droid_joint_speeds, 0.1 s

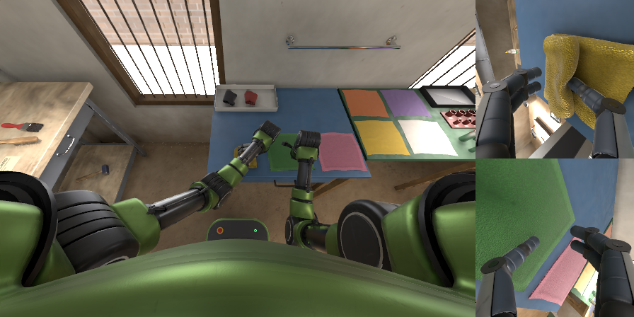R joints 9 -1 113 -1 -107 16, 542 -322 841, 64 -29 -71, 64 -30 71, 44, tips 0 -31 145, 12 30 147, -12 30 147. L joints -40 29 66 -4 -98 129, 512 -32 806, 0 71 -71, 0 -71 -71, 38, tips 0 28 146, 12 -27 147, -12 -27 146. Torso joints 589. Base. Head 0 63. Camera 97 -2 1575, 45 0 -89, 0 -100 0

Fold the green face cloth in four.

[0.00, 0.00, 0.00, 0.00, 0.00, 0.00, 0.66, 0.000, 0.000, 0.000, 0.000, 0.000, 0.000, 0.000, 0.000, 0.000, 0.02, -0.03, 0.07, 0.00, -0.04, -0.02, 0.64, 0.000, 0.013, 0.000, 0.000, -0.017, 0.000, 0.000, 0.000, 0.000, 0.000, 0.000, 0.000, 0.00, 0.00, 0.00]
